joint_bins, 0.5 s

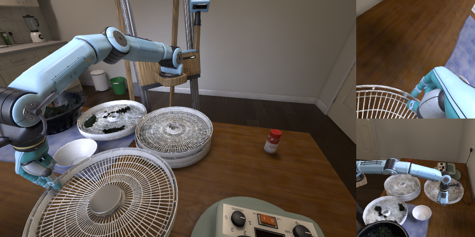R joints 62 69 34 40 136 -78 -85, 713 -691 115, 30 32 -90, -62 -66 -43, 0, tips 15 35 124, 17 55 123, 7 45 63, -10 43 56, -22 42 51. Torso joints 585. Camera 1125 -535 500, -73 42 -54, 51 86 -2

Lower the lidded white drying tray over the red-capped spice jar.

129 92 126 176 138 137 135 0 128 128 128 128 128 128 128 128 128 128 128 128 128 128 128 128
